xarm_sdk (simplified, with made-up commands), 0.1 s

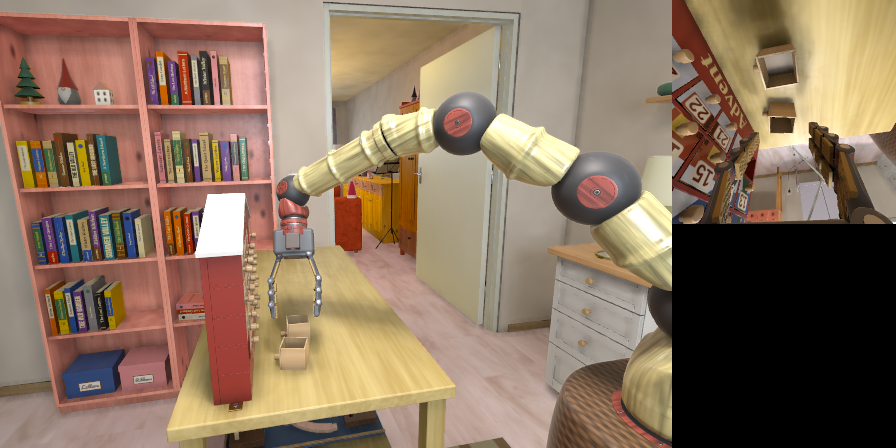R 601 -374 112, 6 46 -88, -99 15 1, 78. Base. Camera 650 369 448, -19 -96 -19, -98 20 -2
arm.set_servo_cartesian([600.6, -373.7, 112.0, 179.2, 27.8, -99.3])
arm.set_gripper_position(505)
base.move(0.0, 0.0, 0.0)

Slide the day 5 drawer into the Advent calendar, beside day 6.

arm.set_servo_cartesian([600.5, -372.8, 107.1, 179.2, 27.8, -99.5])
base.move(0.0, 0.1, 0.0)
